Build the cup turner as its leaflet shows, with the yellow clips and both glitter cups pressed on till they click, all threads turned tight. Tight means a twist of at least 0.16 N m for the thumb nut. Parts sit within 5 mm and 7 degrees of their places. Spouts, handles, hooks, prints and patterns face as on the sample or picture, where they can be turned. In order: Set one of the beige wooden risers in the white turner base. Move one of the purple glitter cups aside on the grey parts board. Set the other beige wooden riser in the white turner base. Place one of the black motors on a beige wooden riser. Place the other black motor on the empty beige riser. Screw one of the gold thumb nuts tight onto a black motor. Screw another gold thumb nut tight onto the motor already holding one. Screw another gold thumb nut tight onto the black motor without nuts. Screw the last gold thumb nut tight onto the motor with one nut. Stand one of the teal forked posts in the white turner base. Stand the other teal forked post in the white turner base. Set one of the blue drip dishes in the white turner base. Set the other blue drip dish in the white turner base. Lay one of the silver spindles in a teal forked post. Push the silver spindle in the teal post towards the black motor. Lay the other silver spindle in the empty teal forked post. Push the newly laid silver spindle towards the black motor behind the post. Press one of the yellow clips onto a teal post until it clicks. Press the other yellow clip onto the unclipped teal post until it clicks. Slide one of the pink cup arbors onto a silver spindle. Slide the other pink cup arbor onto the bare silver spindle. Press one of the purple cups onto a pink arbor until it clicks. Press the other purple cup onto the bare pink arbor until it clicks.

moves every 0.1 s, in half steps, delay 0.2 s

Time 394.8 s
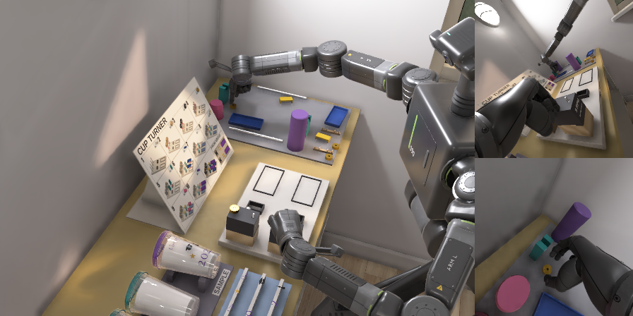C540 R510796697486599503521500598040t514519624i523574625m506574625r490540566l479539559e587730658 L545780514496584554509554417000t521456580i518454624m506457575r490460567l478461560e606748421

R501542496 Li503512494
R499536498
R500518498502500500500 Li503511495
R499504498 L501526496i502510495
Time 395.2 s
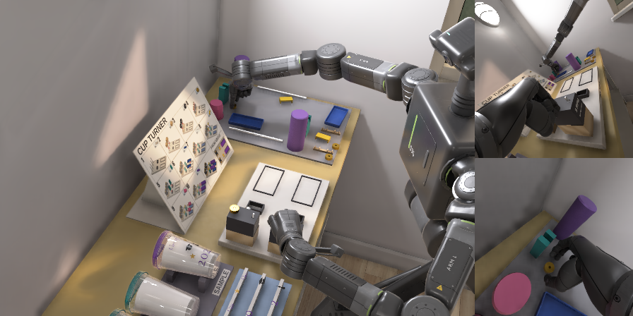C540 R510802697486599502521500598040t514519624i523574625m506574625r490540566l479539559e586732657 L545780514496584554509554416000t521456580i518455623m506457575r490460567l478461560e606748421

hold
Rt501505500i500496500m500495500 Li502509496
R499500498t501511500i500490500m500490500
Rt501511500i500489500m500489500 Li501510495
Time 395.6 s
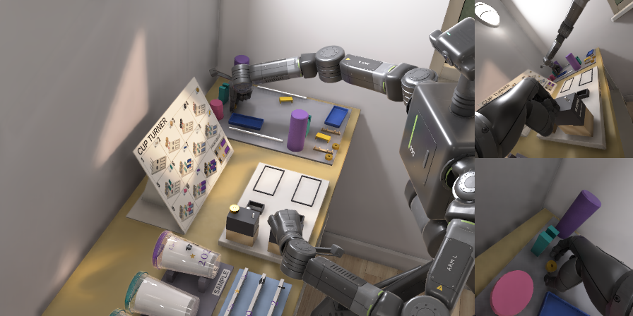C540 R510805697486599503521500598039t514519624i523574625m506574625r490540566l479539559e586734656 L545780514495584554509554417000t521456580i518454624m506457575r490460567l478461560e606748421

Rt500510500i500489500m500488500 Li499511494
Rt500502500i500499500m500498500
Rt501516495i499494498m499493497r500500498l500500499 Li501513494
Rt504531487i498487495m499487493r500500497l500500497 L504526499i500513494
